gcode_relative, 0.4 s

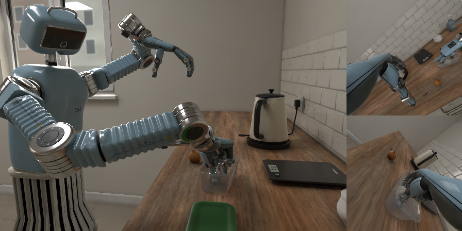R 656 -126 29, 19 -5 -98, 25 97 0, 50, tips 16 55 128, 26 123 127, 7 121 127, -10 64 58, -22 62 51. L 475 118 317, 0 0 -100, -100 0 0, 108, tips 16 -23 126, 25 -155 127, 6 -155 127, -11 -156 122, -28 -156 103. Camera 672 -820 322, -20 96 -17, 98 20 -2

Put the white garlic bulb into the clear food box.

T1 G91 G1 X0.0 Y0.1 Z0.0 A0.1 B-0.5 C0.0 S53.2
T1 M100 (thumb) 0.1 -9.4 0.2
T1 M100 (index) 0.9 8.1 0.3
T1 M100 (middle) 0.1 6.8 1.0
T2 G91 G1 X0.0 Y0.1 Z0.0
